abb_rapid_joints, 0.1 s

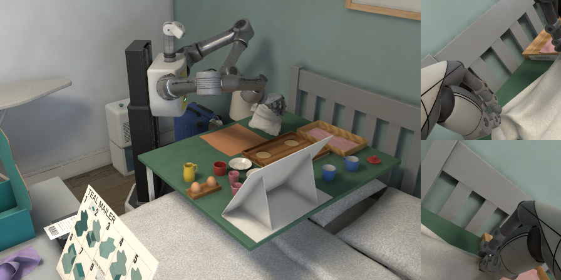R joints 102 78 -100 117 -132 25 -113, 632 -170 121, 36 22 -91, 79 45 42, 0, tips 17 41 136, 25 53 135, 6 52 136, -11 51 132. L joints 115 31 -100 133 62 -97 143, 534 -29 122, 27 8 -96, -92 -26 -29, 0, tips 18 -48 132, 25 -61 135, 6 -57 133, -11 -56 131. Torso joints 553. Base. Camera 449 -2114 978, -8 88 -47, 100 8 -1
T_ROB_R: MoveAbsJ [102.1,78.0,-99.9,116.9,-131.7,25.0,-113.4], vmax, fine, tool0;
T_ROB_R: g_MoveTo 0.0;
T_ROB_R: Set_thumb [16.8,40.7,135.6];
T_ROB_R: Set_index [25.2,52.7,135.2];
T_ROB_R: Set_middle [6.0,51.9,136.1];
T_ROB_R: Set_ring [-10.9,51.4,131.6];
T_ROB_L: MoveAbsJ [115.4,31.4,-100.1,133.2,62.0,-97.4,143.0], vmax, fine, tool0;
T_ROB_L: g_MoveTo 0.0;
T_ROB_L: Set_thumb [18.3,-48.2,132.0];
T_ROB_L: Set_index [25.4,-61.0,135.0];
T_ROB_L: Set_middle [5.8,-57.2,133.3];
T_ROB_L: Set_ring [-11.1,-55.6,131.5];
Set_torso [553.1];
Set_base [0.0,0.0,0.0];

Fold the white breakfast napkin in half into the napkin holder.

T_ROB_R: MoveAbsJ [102.2,75.8,-100.0,114.7,-132.3,24.6,-113.1], vmax, fine, tool0;
T_ROB_R: Set_thumb [19.8,66.0,125.6];
T_ROB_R: Set_index [21.5,40.1,130.4];
T_ROB_R: Set_middle [5.6,44.6,132.3];
T_ROB_R: Set_ring [-10.9,51.3,131.6];
T_ROB_L: MoveAbsJ [114.1,31.9,-102.5,132.9,57.9,-97.3,143.2], vmax, fine, tool0;
T_ROB_L: Set_thumb [19.3,-59.8,126.9];
T_ROB_L: Set_index [23.3,-50.6,131.1];
T_ROB_L: Set_middle [6.6,-56.0,132.5];
T_ROB_L: Set_ring [-11.1,-55.5,131.5];
Set_torso [552.0];
Set_base [0.1,0.0,0.0];
